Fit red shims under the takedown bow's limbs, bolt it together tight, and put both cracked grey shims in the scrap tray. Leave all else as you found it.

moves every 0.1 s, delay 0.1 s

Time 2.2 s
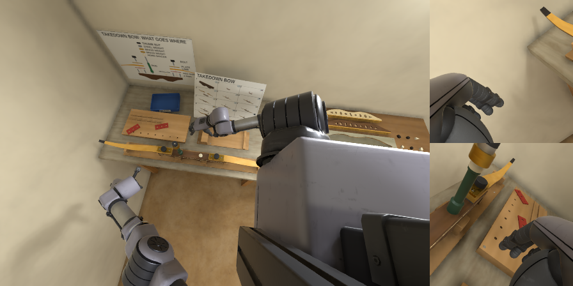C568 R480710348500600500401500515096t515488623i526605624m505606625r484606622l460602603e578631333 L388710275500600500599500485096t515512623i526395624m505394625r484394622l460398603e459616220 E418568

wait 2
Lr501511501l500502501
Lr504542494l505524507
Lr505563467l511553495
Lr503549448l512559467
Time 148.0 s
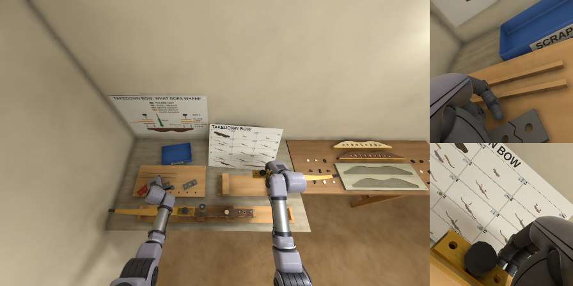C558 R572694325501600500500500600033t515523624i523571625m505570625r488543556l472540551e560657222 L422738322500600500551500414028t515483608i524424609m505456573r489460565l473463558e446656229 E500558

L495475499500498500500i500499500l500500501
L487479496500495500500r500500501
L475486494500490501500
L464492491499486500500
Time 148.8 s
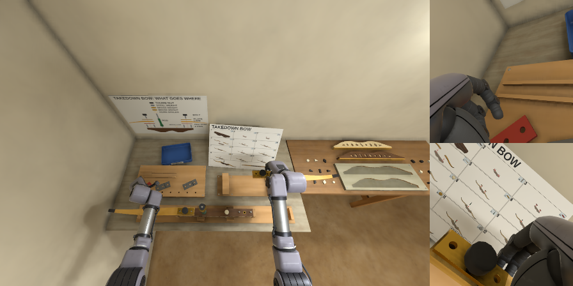C558 R572694325501600500500500600033t515523624i523571625m505570625r488543556l472540551e560657222 L399727316501600500575500434029t515484608i524423609m505456574r489460566l473463559e434656223 E500558

L476497494500491501500
hold
hold
hold
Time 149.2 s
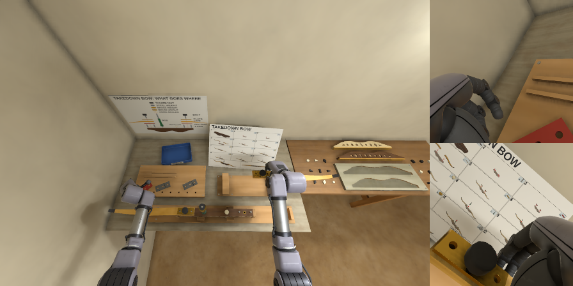C558 R572694325501600500500500600033t515523624i523571625m505570625r488543556l472540551e560657222 L392727315500600500580500440029t515484608i524423609m505456574r489460566l473463559e431655223 E500558

L504512504500499500500
L507524508
L509529510500499500500
L507527508
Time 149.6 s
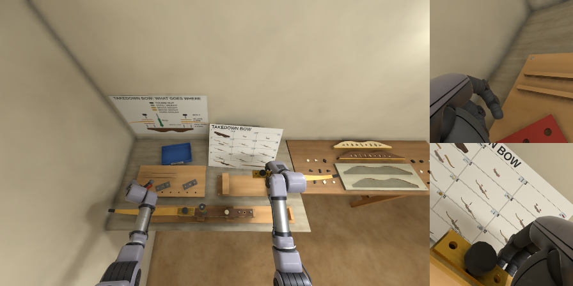C558 R572693325501600500500500600033t515523624i523571625m505571625r488543556l472540551e560657222 L395735317500600500581500441029t515484608i524423609m505456574r489460566l473463559e434654230 E500558

L504519505
L502512502
L501505500
hold
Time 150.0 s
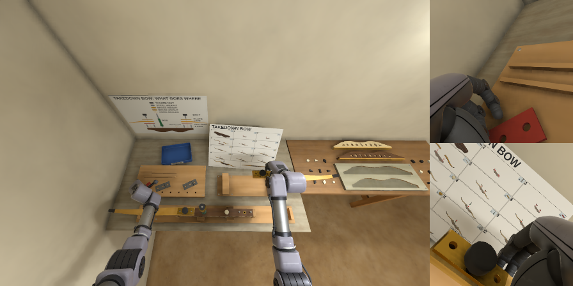C558 R572694325501600500500500600033t515523624i523571625m505571625r488543556l472540551e560657222 L396740319500600500581500441029t515484608i524424609m505456574r489460566l473463559e435653235 E500558

hold
Lt500497500i500501500
Lt500493500i499504500
L500502499
Li499504500
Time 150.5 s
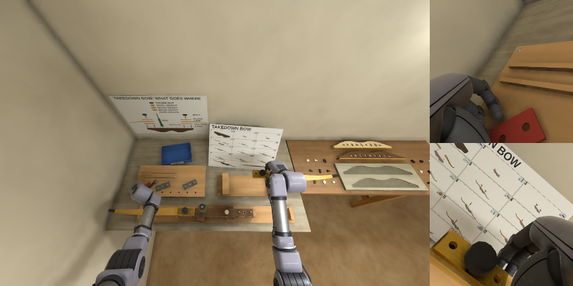C558 R572694325501600500500500600033t515523624i523571625m505571625r488543556l472540551e560657222 L396740319500600500581500441022t515478608i523426609m505456574r489460566l473463559e435653235 E500558

Li499504501
Li499504501
Lt500498501i499504501
Lt500502500i500500501
L501502498t501499499i500502499m500500499r500500499l500500499
Lt501498499i500503499m500500497r500500497l500500497
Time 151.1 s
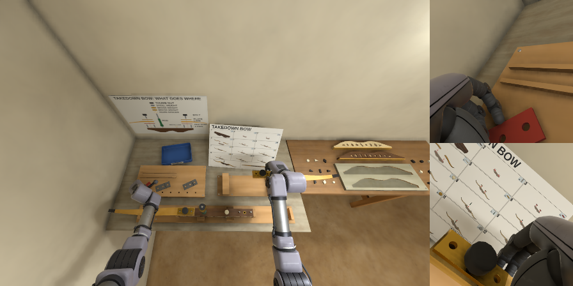C558 R572694325501600500500500600033t515523624i523571625m505571625r488543556l472540551e560657222 L396740319500600501581500441019t515478608i523430609m505456574r489460566l473463559e435653235 E500558

hold
Lt500496500i500504500m500500497r500500497l500500497
Lm500500497r500500497l500500498
Li500504499m500500497l500500498
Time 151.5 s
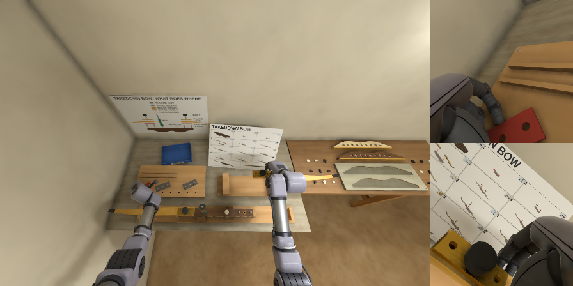C558 R572694325501600500500500600033t515523624i523571625m505570625r488543556l472540551e560657222 L396740319500600500581500441018t515477608i523431609m505456569r489460562l473463555e435653235 E500558

Lm500500497r500500497l500499498
hold
L501499498m500500497r500499498l500499499
L501496498
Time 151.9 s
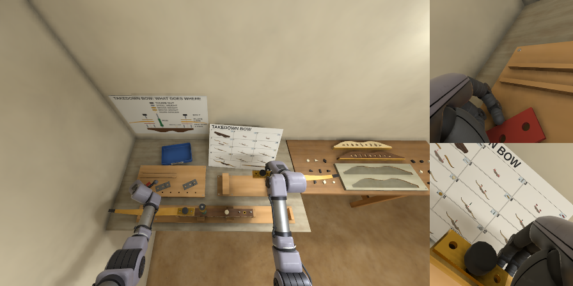C558 R572694325501600500500500600033t515523624i523571625m505571625r488543556l472540551e560657222 L396740319500600500581500441018t515477608i523432609m505456566r488459559l473462553e435653235 E500558

L500491499t501496499m500499498r500499499l500499499
L500484501
L503476503
L507470505499502500500
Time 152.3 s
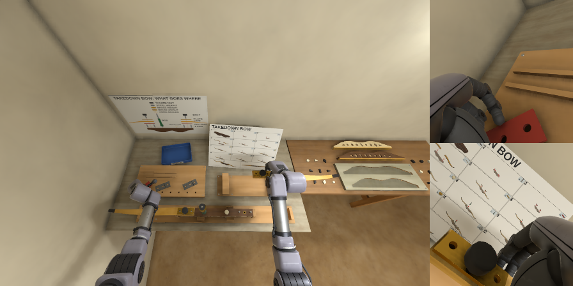C558 R572693325501600500500500600033t515523624i523571625m505571625r488543556l472540551e560657222 L396734319500600500581500441018t515476608i523432609m505455564r488458558l472461553e435654231 E500558

L514465511499504500500
L520463514500505500500
L524462516500505500500
L523461516500505500500
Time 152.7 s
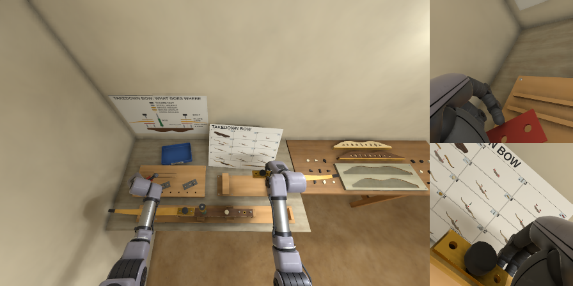C558 R572694325501600500500500600033t515523624i523571625m505570625r488543556l472540551e560657222 L404718324500600500577500436018t515476608i523432609m505455564r488458558l472461552e438655229 E500558

L523460517500506500500
L521464515499506500500
L513478509
L504492504
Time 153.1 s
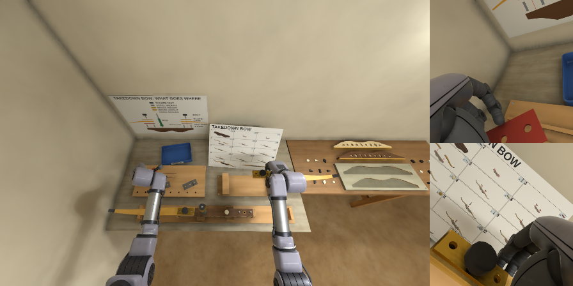C558 R572693325501600500500500600033t515523624i523571625m505571625r488543556l472540551e560657222 L412704330500600500572500431018t515476608i523432609m505455564r488458558l472461552e443655232 E500558

hold
L500500500
B499499499
B496496493
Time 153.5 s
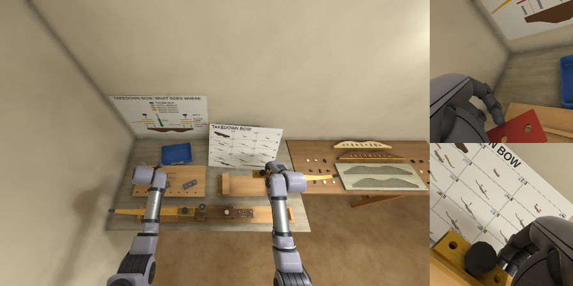C558 R572693325501600500500500600033t515523624i523571625m505571625r488543556l472540551e560657222 L412703330500600499572500431018t515476608i523432609m505455564r488458558l472461552e443654232 E500558

B489491482
B480485469
B472479457
B465474446
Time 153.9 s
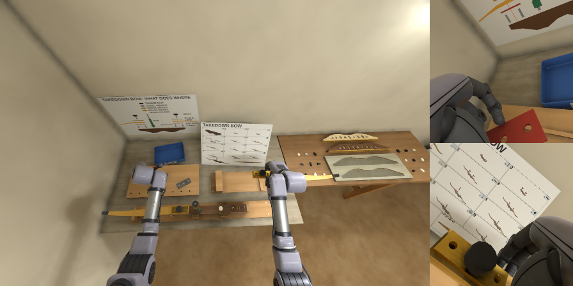C558 R574688316501600500504500600033t515523624i523571625m505571625r488543556l472540551e557652214 L414698328500600499569500428018t515476608i523432609m505455564r488458558l472461552e441649229 E500558

B459470436
B455467430
B451465425
L501501499 B450465423
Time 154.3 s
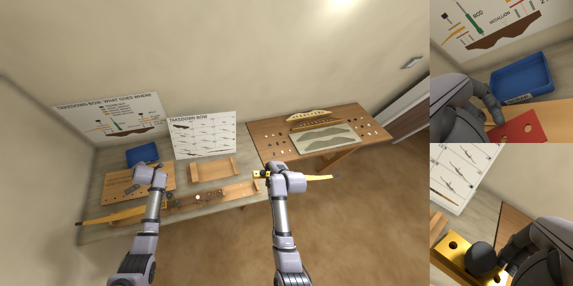C557 R582690316500600500506500600033t515523624i523571625m505571625r488543556l472540551e564654214 L423700330499600499568500427018t515476608i523432609m505455564r488458558l472461552e448651231 E500558

B450465423
B452466426
B455468431
B460472438
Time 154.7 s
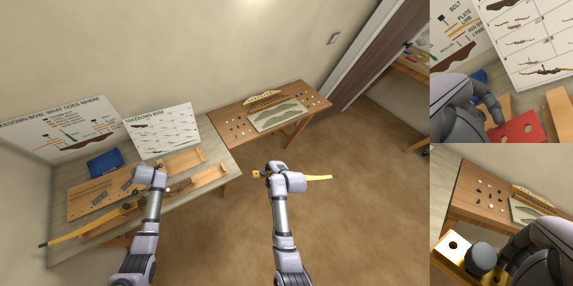C557 R582688314500600500506500600033t515523624i523571625m505571625r488543556l472540551e564651213 L423698329500600499568500427018t515476608i523432609m505455564r488458558l472461552e448649230 E500558

Lt500496499i500504499r500499499 B466475446
L499499500501500499500 B473480458
B481485470
B489491482
